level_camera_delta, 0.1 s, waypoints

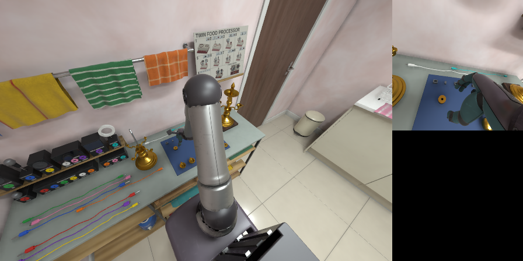R -116 700 549, -28 96 -4, -14 0 99, 55, tips 15 12 125, 24 82 125, 7 82 125, -10 40 66, -21 39 60. Base. Camera 1655, 0 74 68, 100 0 0

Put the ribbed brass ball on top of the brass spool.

R571525516500526499501t500500500i500500501m500500500r500500500l500500500 B500500500
